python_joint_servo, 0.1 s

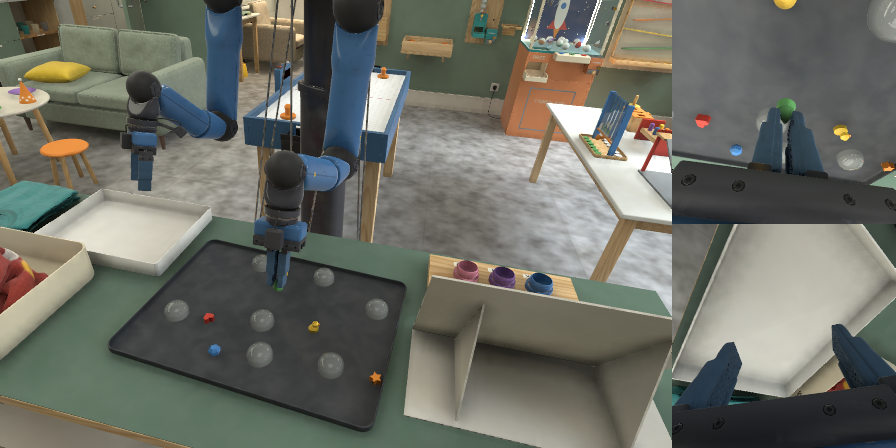R joints -10 5 125 0 -112 35, 478 -145 134, 31 5 -95, 40 90 18, 94. L joints 12 5 111 -3 -99 7, 510 316 69, 29 11 -95, -34 94 0, 11. Torso joints 665. Base. Camera 994 745 625, -71 -44 -55, -55 84 4
right.servo_j([-0.175, 0.085, 2.184, 0.000, -1.952, 0.612])
right.gripper.move(0.094)
left.servo_j([0.206, 0.096, 1.940, -0.046, -1.720, 0.130])
left.gripper.move(0.011)
torso.move(0.665)
base.move(0.000, 0.000, 0.000)

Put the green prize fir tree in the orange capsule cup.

right.servo_j([-0.177, 0.085, 2.184, -0.001, -1.952, 0.613])
left.servo_j([0.312, 0.106, 2.032, -0.014, -1.824, 0.033])
left.gripper.move(0.007)
